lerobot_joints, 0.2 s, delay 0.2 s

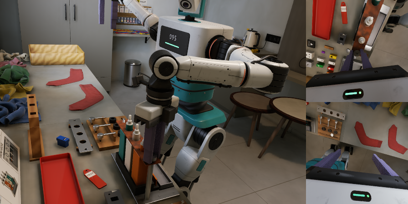R joints 147 57 -105 106 130 -113 53, 330 -283 1194, 0 0 -100, 0 -100 0, 128. L joints 95 63 -91 86 -88 94 133, 490 410 945, 0 0 -100, -94 -34 0, 27. Torso joints 345. Base. Camera 845 885 1362, -53 -75 -40, -84 54 10
{"right_j1.pos": 147.5, "right_j2.pos": 56.8, "right_j3.pos": -105.5, "right_j4.pos": 105.8, "right_j5.pos": 129.9, "right_j6.pos": -113.0, "right_j7.pos": 53.0, "right_grip.pos": 100, "left_j1.pos": 95.1, "left_j2.pos": 63.3, "left_j3.pos": -91.0, "left_j4.pos": 86.3, "left_j5.pos": -87.9, "left_j6.pos": 93.6, "left_j7.pos": 132.9, "left_grip.pos": 21, "t1.pos": 345.3, "forward.pos": 0.0, "left.pos": 0.0, "turn_left.pos": 0.0}

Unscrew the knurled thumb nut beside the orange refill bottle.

{"right_j1.pos": 147.5, "right_j2.pos": 56.8, "right_j3.pos": -105.5, "right_j4.pos": 105.9, "right_j5.pos": 129.9, "right_j6.pos": -112.9, "right_j7.pos": 53.1, "right_grip.pos": 100, "left_j1.pos": 94.2, "left_j2.pos": 63.4, "left_j3.pos": -89.9, "left_j4.pos": 86.3, "left_j5.pos": -88.3, "left_j6.pos": 93.9, "left_j7.pos": 167.2, "left_grip.pos": 0, "t1.pos": 345.6, "forward.pos": 0.0, "left.pos": 0.0, "turn_left.pos": 0.0}
